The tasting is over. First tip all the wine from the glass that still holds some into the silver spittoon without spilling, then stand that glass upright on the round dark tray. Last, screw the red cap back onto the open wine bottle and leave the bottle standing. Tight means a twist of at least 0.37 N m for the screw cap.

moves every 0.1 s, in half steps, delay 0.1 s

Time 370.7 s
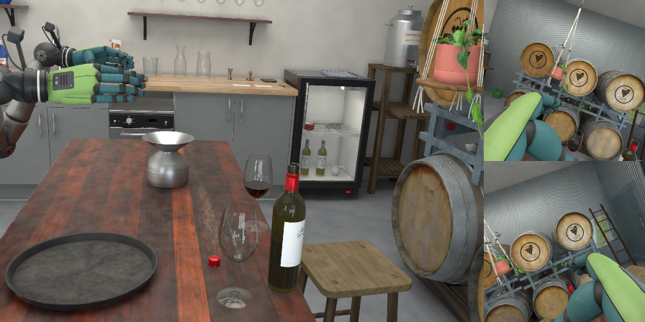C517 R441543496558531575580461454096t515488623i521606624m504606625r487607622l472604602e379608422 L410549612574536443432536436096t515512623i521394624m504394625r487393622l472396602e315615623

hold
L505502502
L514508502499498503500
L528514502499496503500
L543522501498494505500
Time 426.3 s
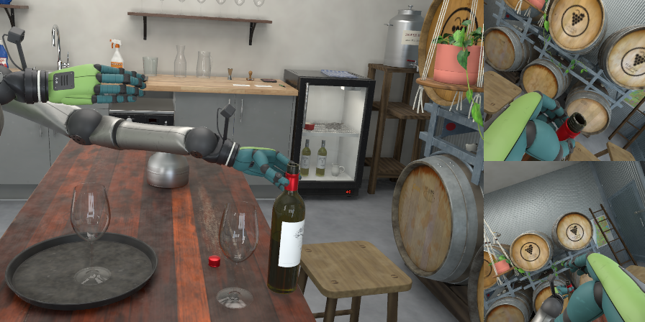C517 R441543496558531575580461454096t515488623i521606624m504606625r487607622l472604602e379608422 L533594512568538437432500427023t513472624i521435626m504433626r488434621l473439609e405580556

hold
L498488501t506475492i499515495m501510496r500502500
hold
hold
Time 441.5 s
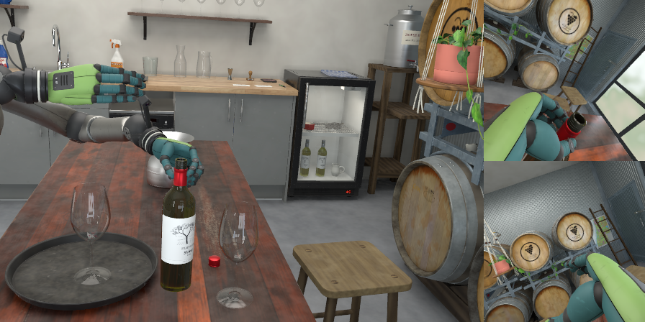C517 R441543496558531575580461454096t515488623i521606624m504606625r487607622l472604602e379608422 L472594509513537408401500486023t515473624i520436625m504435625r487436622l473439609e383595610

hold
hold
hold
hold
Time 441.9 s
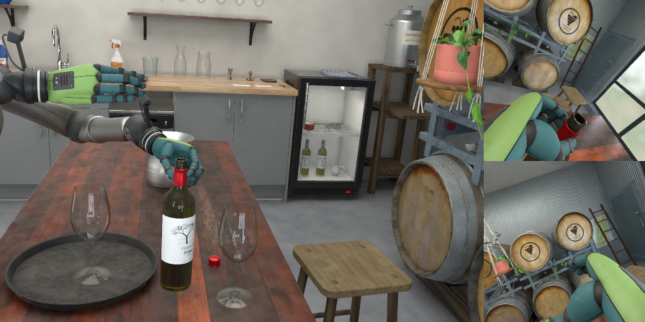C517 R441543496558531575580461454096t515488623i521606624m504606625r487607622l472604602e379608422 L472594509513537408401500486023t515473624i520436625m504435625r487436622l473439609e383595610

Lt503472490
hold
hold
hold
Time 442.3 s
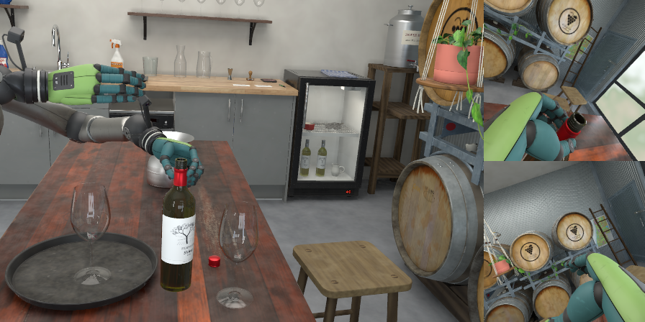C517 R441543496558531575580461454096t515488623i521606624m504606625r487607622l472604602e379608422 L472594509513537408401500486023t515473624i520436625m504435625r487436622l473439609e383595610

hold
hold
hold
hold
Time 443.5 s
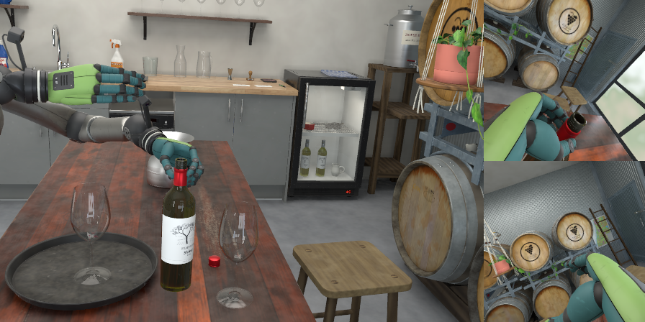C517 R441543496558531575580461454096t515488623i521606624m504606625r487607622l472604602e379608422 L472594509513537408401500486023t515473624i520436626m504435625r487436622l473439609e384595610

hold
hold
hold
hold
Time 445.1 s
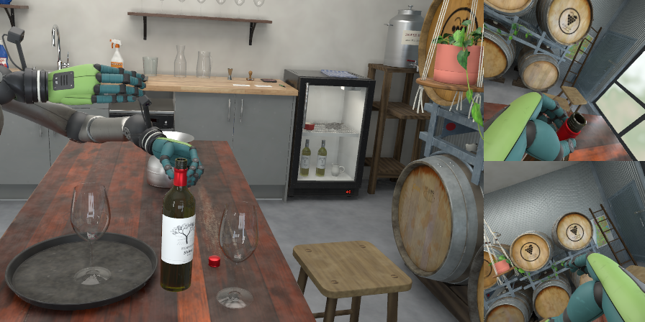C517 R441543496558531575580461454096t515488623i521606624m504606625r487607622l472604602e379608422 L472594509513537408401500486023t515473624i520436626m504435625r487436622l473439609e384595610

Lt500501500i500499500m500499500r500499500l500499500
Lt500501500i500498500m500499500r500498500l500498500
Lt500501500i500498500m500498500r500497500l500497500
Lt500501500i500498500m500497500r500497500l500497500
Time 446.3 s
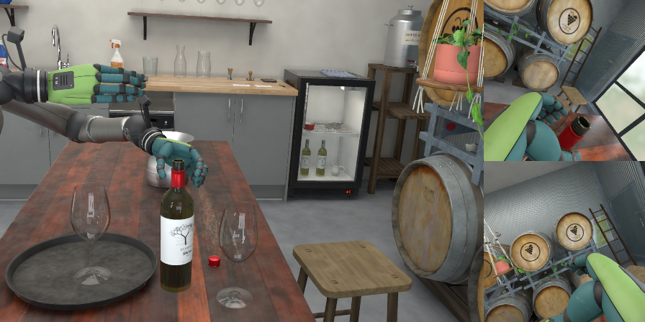C517 R441543496558531575580461454096t515488623i521606624m504606625r487607622l472604602e379608422 L472594509513537408401500486061t515492624i521416626m503416625r487415622l473414609e383595610

Lt500499500m501500500l500499500
hold
hold
L500498504
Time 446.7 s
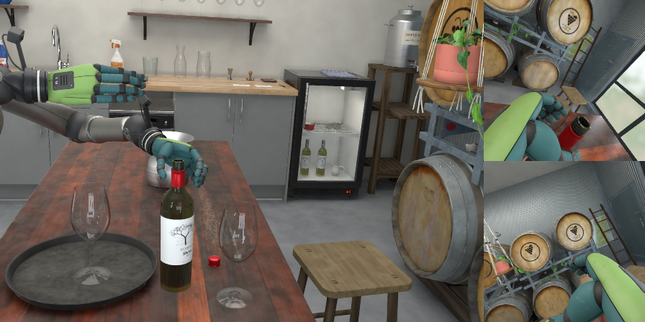C517 R441543496558531575580461454096t515488623i521606624m504606625r487607622l472604602e379608422 L472594509513537408401500486060t515491624i521416626m504416625r487415622l472413609e383595610

L497494513
L495488530
R500502500 L494482546
R504508498499500503500 L496478558504504500500
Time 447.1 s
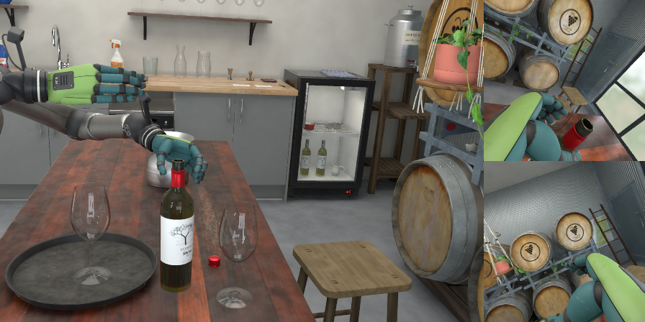C517 R441543496558531575580461454096t515488623i521606624m504606625r487607622l472604602e379608422 L471593514513537408401500486060t515491624i521416626m504416625r487415622l472413609e382593613

R507518496498500505500 L499482561510506497500
R513534491497498508500 L506490557515510495500
R521550487497496513500 L512498546519514493500
R529568481497496517500 L519506533525518492500
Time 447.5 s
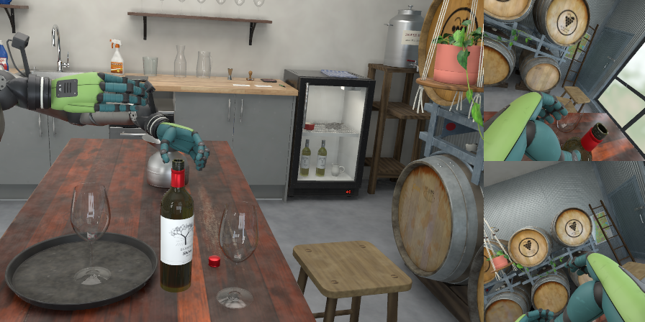C517 R443549495556535575582465455096t515488623i521606624m504606625r487607622l472604602e378609420 L472590527509545411400504492060t515491624i521416626m504416625r487415622l472413609e379584622

R533580481495496521500e468510467 L523516524529520490500
R538590477494496523500e469506464 L526518521530522489500
R538594477494494523500e471506470 L525518519530522489500
R538592477494494523500e476504474 L525518519529520490500
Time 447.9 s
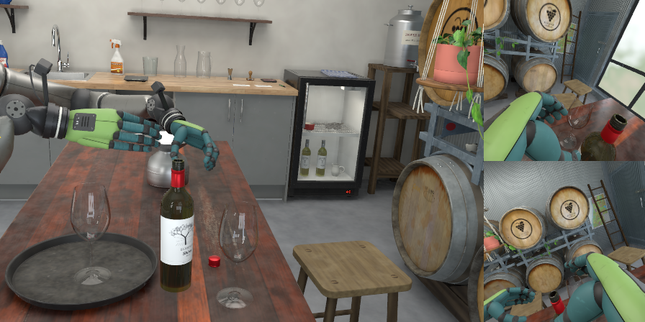C517 R450568491547546576588477459096t515488623i521606624m504606625r487607622l472604602e371611414 L477594533500562422401511509060t515491624i521416626m504416625r487415622l472413609e383579622

R538592477494496523500e482500478 L525518519529520490500
R538592477494496523500e487498482 L526520516530522489500
R535584480495496521500e494496487 L523522515530522489500
R529572483496496518500 L521528512530520489500
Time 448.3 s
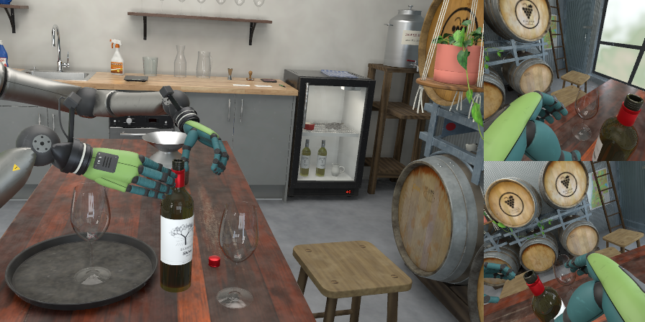C517 R458588486535556575593491464096t515488623i521606624m504606625r487607622l472604602e367612409 L482599537494578438405514528060t515491624i521416626m504416625r487415622l472413609e388576617

R524556486496498515500 L520534504530520489500
R515538490496498511500 L517542494530520489500
R508524494 L515550490530520489500
R504512496499500503500 L513554487530520489500
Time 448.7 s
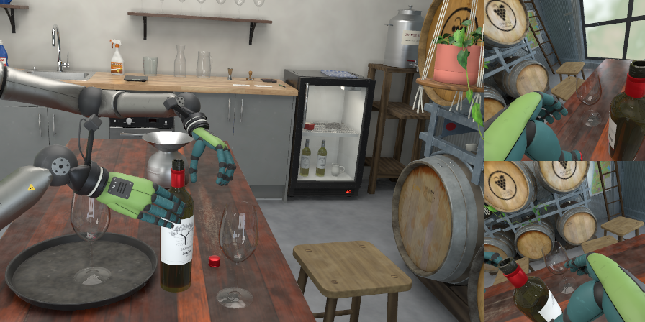C517 R463600483527561574594499466096t515488623i521606624m504606625r487607622l472604602e366611408 L486607538492591459412513546060t515491624i521416626m504416625r487415622l472413609e394575610

L512554483530520489500
L513556482530520489500
L512558483529520490500e519498462
L512560483527518491500e517500462
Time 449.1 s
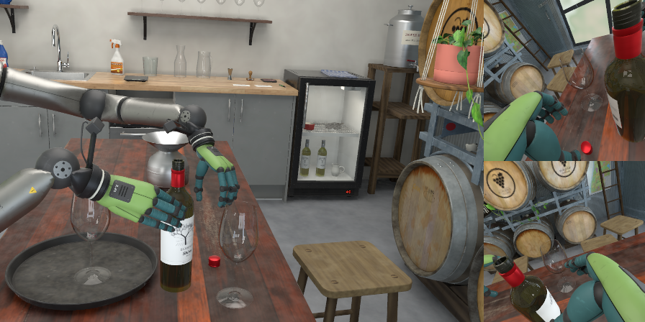C517 R463601483527562574594500466096t515488623i521606624m504606625r487607622l472604602e366611407 L489620536495598482421507562060t515491624i521416626m504416625r487415622l472413609e398576601

L512564483522516491500e513510460
L511568486517512494500
L510572488513508496500
L508568489507504496500
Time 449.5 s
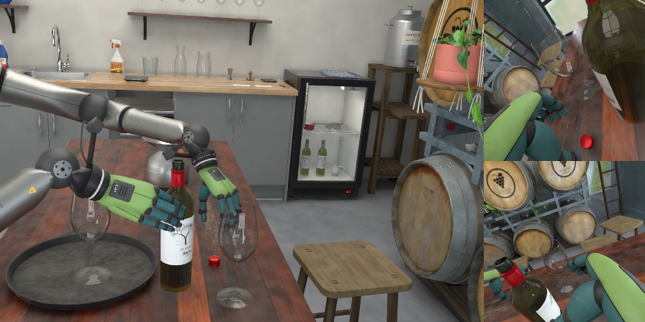C517 R463601483527562574594500466096t515488623i521606624m504606625r487607622l472604602e366611408 L491635533499600498429501571060t515491624i521416626m504416625r487415622l472413609e402577592

L508558489
L506540495
L503524496
L500512500
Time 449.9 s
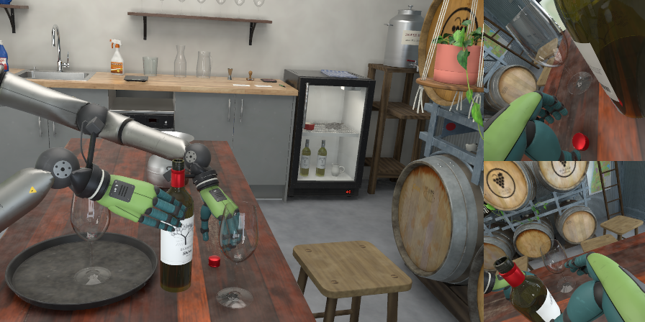C517 R463601483527562574594500466096t515488623i521606624m504606625r487607622l472604602e366611408 L493646531500600500430500572060t515491624i521416626m504416625r487415622l472413609e402582585

hold
hold
hold
hold
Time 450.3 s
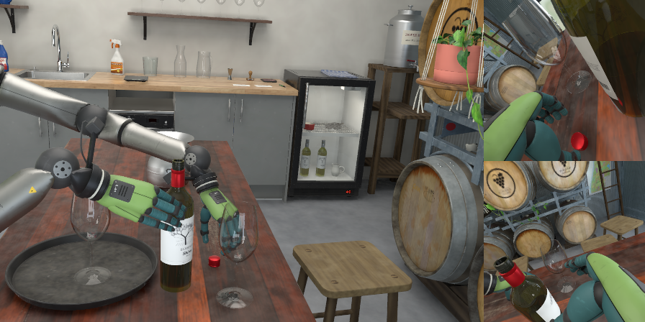C517 R463601483527562574594500466096t515488623i521606624m504606625r487607622l472604602e366611408 L493647531500600500430500572060t515491624i521416626m504416625r487415622l472413609e402583584

hold
hold
hold
hold
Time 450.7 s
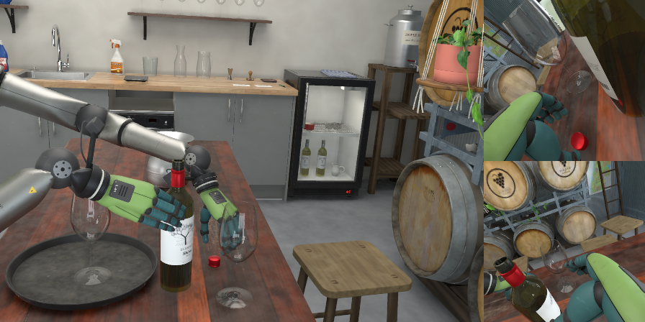C517 R463601483527562574594500466096t515488623i521606624m504606625r487607622l472604602e366611408 L493647531500600500430500571060t515491624i521416626m504416625r487415622l472413609e402583584

hold
hold
hold
hold
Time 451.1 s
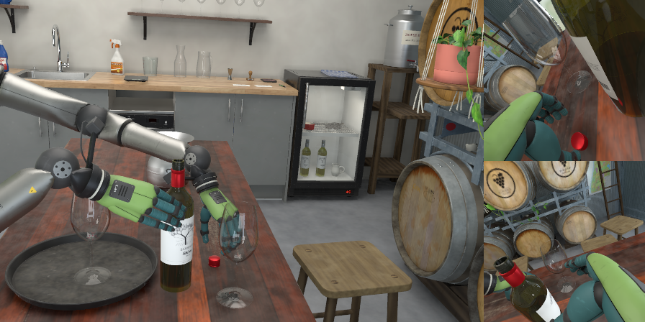C517 R463601483527562574594500466096t515488623i521606624m504606625r487607622l472604602e366611407 L493647531500600500430500571060t515491624i521416626m504416625r487415622l472413609e402583584

hold
hold
hold
hold
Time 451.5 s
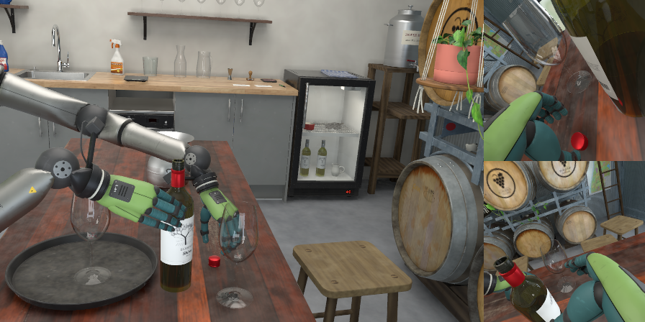C517 R463601483527562574594500466096t515488623i521606624m504606625r487607622l472604602e366611407 L493647531500600500430500571060t515491624i521416626m504416625r487415622l472413609e402583584

hold
hold
hold
hold
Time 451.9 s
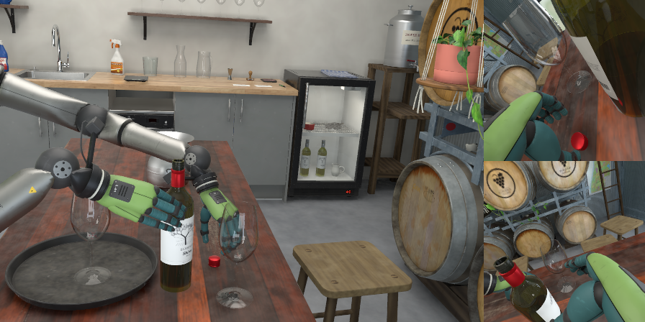C517 R463601483527562574594500466096t515488623i521606624m504606625r487607622l472604602e366611407 L493647531500600500430500571060t515491624i521416626m504416625r487415622l472413609e402583584

hold
hold
hold
hold
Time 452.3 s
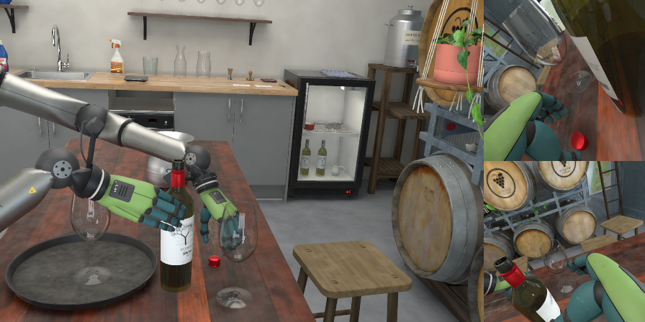C517 R463601483527562574594500466096t515488623i521606624m504606625r487607622l472604602e366611407 L493647531500600500430500571060t515491624i521416626m504416625r487415622l472413609e402583584

hold
hold
hold
hold
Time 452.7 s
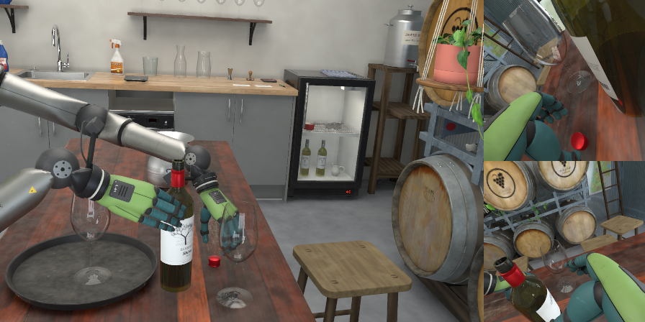C517 R463601483527562574594500466096t515488623i521606624m504606625r487607622l472604602e366611408 L493647531500600500430500571060t515491624i521416626m504416625r487415622l472413609e402583584

hold
hold
hold
hold
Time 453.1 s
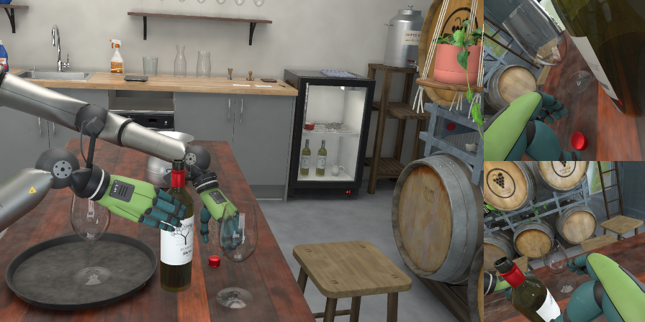C517 R463601483527562574594500466096t515488623i521606624m504606625r487607622l472604602e366611408 L493647531500600500430500571060t515491624i521416626m504416625r487415622l472413609e402583584

hold
hold
hold
hold
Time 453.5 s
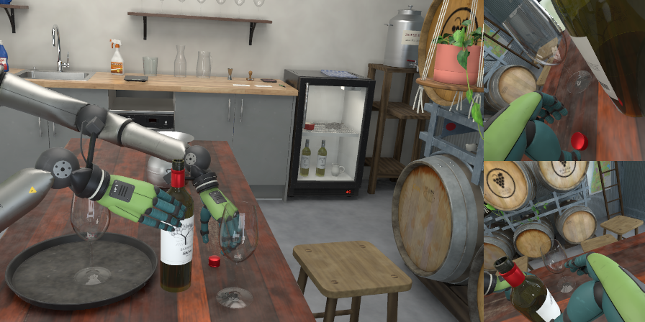C517 R463601483527562574594500466096t515488623i521606624m504606625r487607622l472604602e366611408 L493647531500600500430500571060t515491624i521416626m504416625r487415622l472413609e402583584

hold
hold
hold
hold
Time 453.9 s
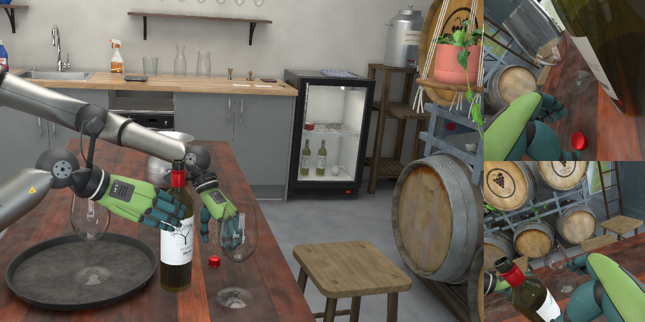C517 R463601483527562574594500466096t515488623i521606624m504606625r487607622l472604602e366611407 L493647531500600500430500571060t515491624i521416626m504416625r487415622l472413609e402583584

hold
hold
hold
hold
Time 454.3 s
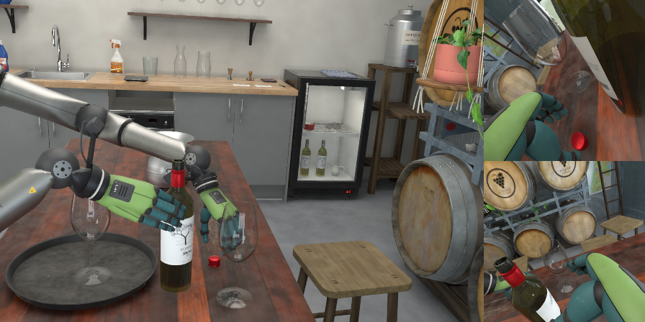C517 R463601483527562574594500466096t515488623i521606624m504606625r487607622l472604602e366611407 L493647531500600500430500571060t515491624i521416626m504416625r487415622l472413609e402583584

hold
hold
Lt500501501i500498500m500499500
Lt500506501i501493501m500496501r500507498l500502500
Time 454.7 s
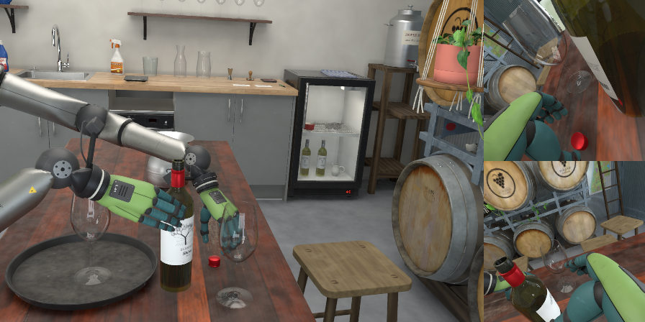C517 R463601483527562574594500466096t515488623i521606624m504606625r487607622l472604602e366611407 L493647531500600500430500571060t515491624i521416626m504416625r487415622l472413609e402583584

Lt500513501i501487501m501488501r501525488l503520499
Lt500517499i502483499m502483500r502541466l506543484
Lt500514498i502489498m502483499r502534453l506544460
Li501493498r502517463l504524457
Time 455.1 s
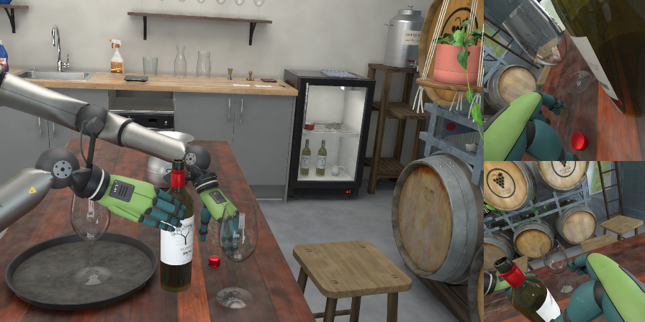C517 R463601483527562574594500466096t515488623i521606624m504606625r487607622l472604602e366611407 L493647531500600500430500571092t515507625i523399626m506401626r489452597l477449600e402583584

Lr501503483l500504470
hold
Lr500500498l500499496
Lr500500496l501500498
